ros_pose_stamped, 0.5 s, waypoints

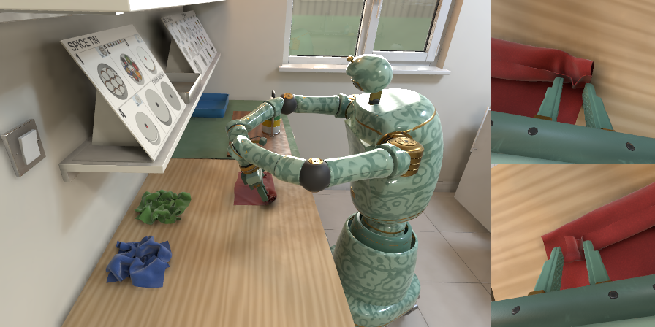R 551 -31 30, -51 1 -86, 14 99 -8, 28. L 546 153 35, -42 -2 -91, -2 100 -2, 28. Base. Camera 615 1111 676, 0 -88 -47, -100 -1 2
right_pose: {position: {x: 0.5515, y: -0.0312, z: 0.0302}, orientation: {x: -0.081, y: -0.961, z: 0.019, w: 0.264}}
right_gripper: {position: 0.0284}
left_pose: {position: {x: 0.5465, y: 0.1527, z: 0.0346}, orientation: {x: 0.007, y: -0.977, z: 0.010, w: 0.214}}
left_gripper: {position: 0.0280}
base: {forward: 0.0000, left: 0.0000, turn_left: 0.000}

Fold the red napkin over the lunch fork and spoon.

right_pose: {position: {x: 0.5637, y: -0.0341, z: 0.0333}, orientation: {x: -0.082, y: -0.971, z: 0.016, w: 0.222}}
right_gripper: {position: 0.0314}
left_pose: {position: {x: 0.5592, y: 0.1557, z: 0.0384}, orientation: {x: 0.005, y: -0.982, z: 0.010, w: 0.188}}
left_gripper: {position: 0.0310}
base: {forward: 0.0000, left: 0.0001, turn_left: 0.000}
